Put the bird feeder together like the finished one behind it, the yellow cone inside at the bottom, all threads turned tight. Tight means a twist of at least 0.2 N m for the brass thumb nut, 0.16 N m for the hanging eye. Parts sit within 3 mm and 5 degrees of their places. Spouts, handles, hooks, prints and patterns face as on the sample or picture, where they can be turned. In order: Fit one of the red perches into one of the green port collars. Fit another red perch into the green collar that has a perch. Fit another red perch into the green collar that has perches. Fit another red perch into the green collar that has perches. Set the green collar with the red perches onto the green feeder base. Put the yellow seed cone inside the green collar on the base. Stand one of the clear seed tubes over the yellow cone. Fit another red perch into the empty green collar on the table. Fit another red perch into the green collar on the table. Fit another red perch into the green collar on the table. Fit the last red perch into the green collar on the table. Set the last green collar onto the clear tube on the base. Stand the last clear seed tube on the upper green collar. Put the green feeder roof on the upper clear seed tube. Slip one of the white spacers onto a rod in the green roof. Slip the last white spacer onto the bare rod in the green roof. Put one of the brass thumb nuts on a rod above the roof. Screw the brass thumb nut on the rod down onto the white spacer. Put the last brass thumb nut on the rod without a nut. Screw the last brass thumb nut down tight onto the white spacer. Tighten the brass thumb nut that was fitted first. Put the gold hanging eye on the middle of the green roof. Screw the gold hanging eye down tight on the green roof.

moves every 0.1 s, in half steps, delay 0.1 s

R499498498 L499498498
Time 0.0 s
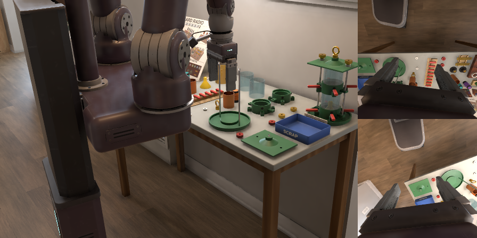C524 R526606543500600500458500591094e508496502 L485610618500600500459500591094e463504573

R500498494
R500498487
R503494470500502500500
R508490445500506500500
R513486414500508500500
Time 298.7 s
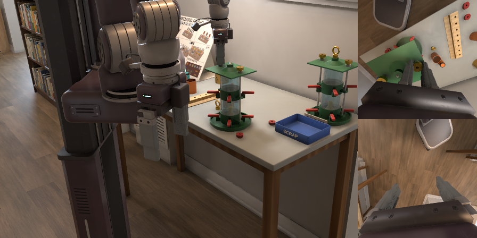C524 R489590422500600500549500587094e471483466 L532612618500600500504500600023e509492597

L500510500500516500500
L500510500500516500500
L500510500500518500500
L500510500500518500500
L500510500500518500500
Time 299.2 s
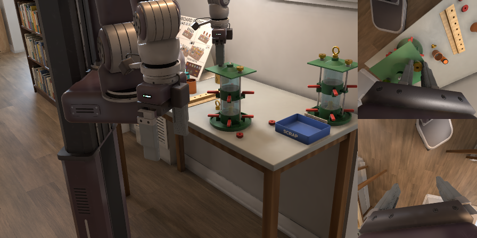C524 R489590422500600500549500587094e471483466 L532612618501600500518500598023e509492597

L501500502500500500500
hold
hold
hold
hold
hold
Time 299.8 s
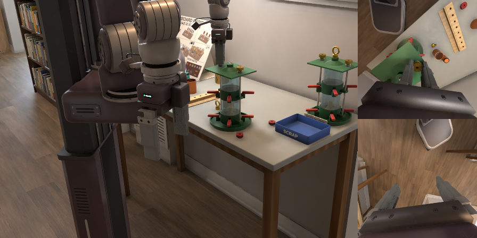C524 R489590422500600500549500587094e471483466 L532612618500600500521500598023e509492597

L501506502
L501510502500502500500
L501512502500518500500
L501512502500536500500
L501512502500544500500
L501512502500544500500
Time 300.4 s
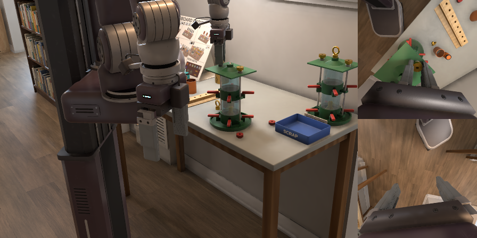C524 R489590421500600500549500587094e471482466 L532612618501600500536500593023e510492597

L500512500501536502500
L500512500501526502500
L500512500500520500500
L500512500500518500500
L500512500500518500500
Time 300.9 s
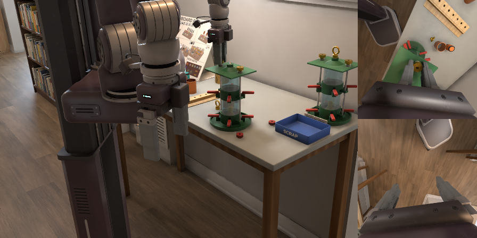C524 R489590422500600500549500587094e471483466 L532612618501600500558500582023e510492597

L500512500500518500500
L502512499500518500500
L502512499500518500500
L500512500500518500500
L500512500501518502500
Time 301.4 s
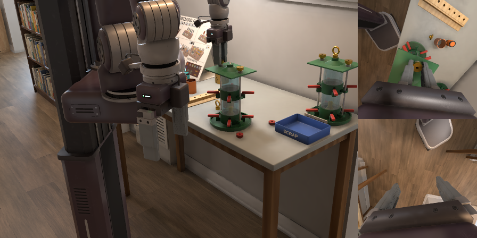C524 R489590422500600500549500587094e471483466 L532612618501600500567499574023e510492597

L500512500499518503500
L502512499498516501500
L502510499500512500500
hold
hold
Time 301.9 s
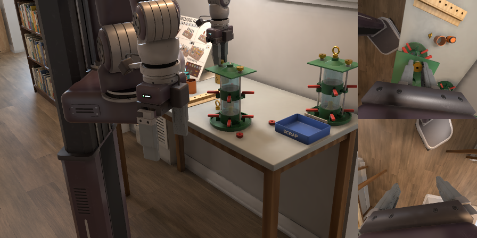C524 R489590422500600500549500587094e471483466 L532613618500600500575500566023e510492597

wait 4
L500506500500504500512
L500500500
L502494499
L500484500
L497470499
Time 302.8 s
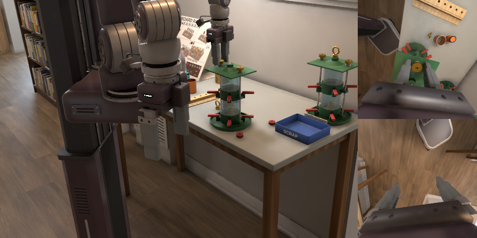C524 R490590422500600500549500587094e471483466 L532612618500600500576500564035e509492597

L496456501
L493460511500502500500
L487472525500506500500
L480496542498510501500
L478518557498512501479
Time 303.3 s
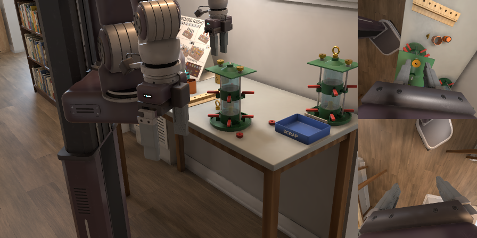C524 R489590422500600500549500587094e471483466 L531604620500600500578499563035e504488593

L487548559500510500500
L500572554501510502500
L508594554501512502500
L512606553502512499500
L511608541502508499500
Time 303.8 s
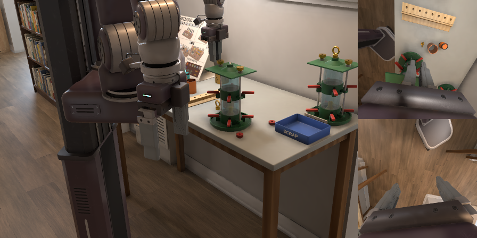C524 R489590422500600500549500587094e471482466 L529618635500600499584501554014e510499610

L505602524502504499500
L503594510
L500588500
L501578497
L501566497
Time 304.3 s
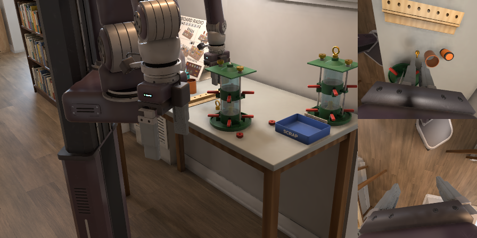C524 R490590422500600500549500587094e471483466 L530644641500600499586501551014e518520624

L499550498
L499532498
L499516498
L499508498
hold
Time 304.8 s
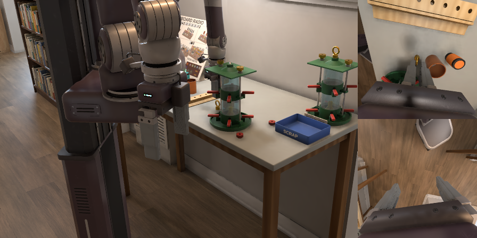C524 R490590422500600500549500587094e471483466 L530656641500600499586501551014e520531627

hold
hold
hold
hold
L499498498
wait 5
L497502499502496499500
L497504497502494499500
L497514497500494500500
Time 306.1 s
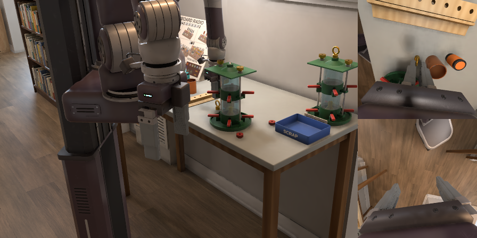C524 R490590422500600500549500587094e471483466 L530657641500600500585500552014e520532627

L499524498
L500530500
L500528500
L500520500
L499508498
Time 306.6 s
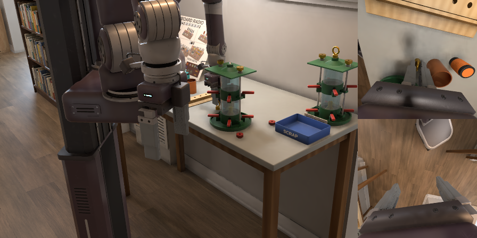C524 R490590422500600500549500587094e471483466 L530664641500600500584500554014e521537629

hold
hold
L498498501502500499486
hold
L499498498
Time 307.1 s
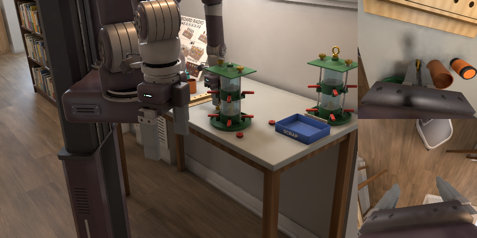C524 R490590422500600500549500587094e471483466 L530664641500600500584500554005e521539629

hold
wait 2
L500494500
L500486500
L497468499
L494450500498494501500
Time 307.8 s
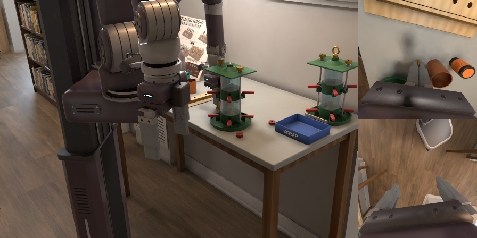C524 R490590422500600500549500587094e471483466 L530663641500600501584499554005e521537628

L485436511500470500500
L477430520500446500500
L479422515498424501500
L489416505498410501500
L500410492499404503500
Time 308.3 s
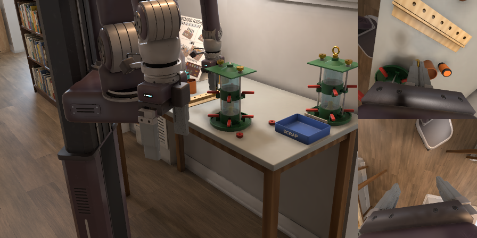C524 R489590422500600500549500587094e471483466 L527647644501600500560499580005e515522626

L509406481498402501500
L515406474500404500500
L517408474500404500500
L514412472498402501500
L514414472497402499500
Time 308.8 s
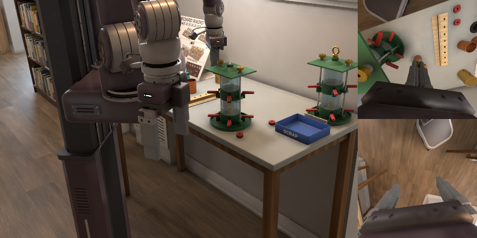C524 R490590422500600500549500587094e471483466 L529622640500600501476499597005e511503613

L514422471497402499500
L515428466497402499500
L517438455498402501500
L519448446498402501500
L520460437499402498500
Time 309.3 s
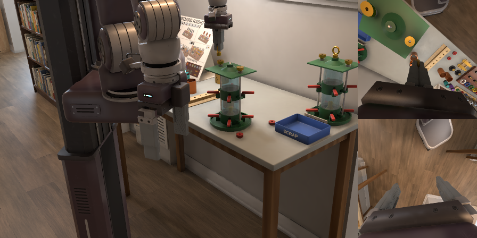C524 R489590422500600500549500587094e471483466 L532603631500600500409500541005e505490599

L520468431499404498500
L517478428497412499500
L515490433497422499500
L511506448497442499500
L506516467498462501500
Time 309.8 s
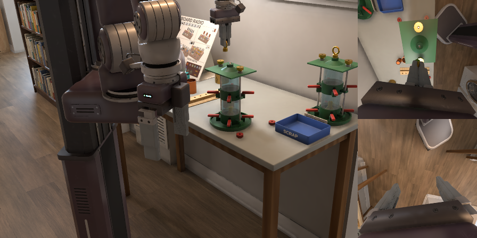C524 R489590422500600500549500587094e471483466 L536595615500600501406500467005e502484586

L503520484498480501500
L502520493
L499514498
L500508500
hold
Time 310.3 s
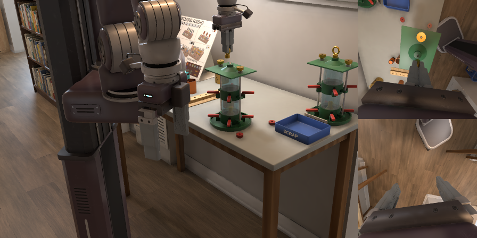C524 R490590422500600500549500587094e471483466 L538600609500600500417500444005e504486586

hold
hold
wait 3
L505502494
L508504487
L508506487502498499500
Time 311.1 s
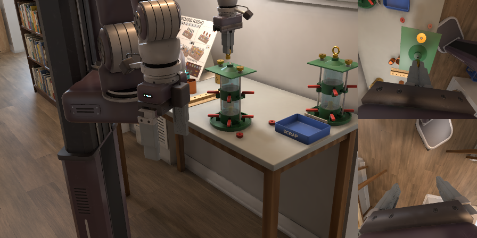C524 R489590422500600500549500587094e471483466 L538601609500600500417500445005e505486586

L507510489
L505512494
L501512497
L500510500
L499506503
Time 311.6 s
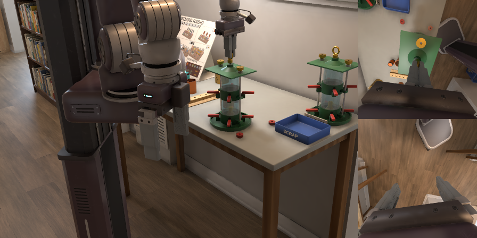C524 R490590422500600500549500587094e471483466 L540604606500600500417500444005e508487586

L498504501
hold
hold
L500504500500532500500
L500504500500566500500
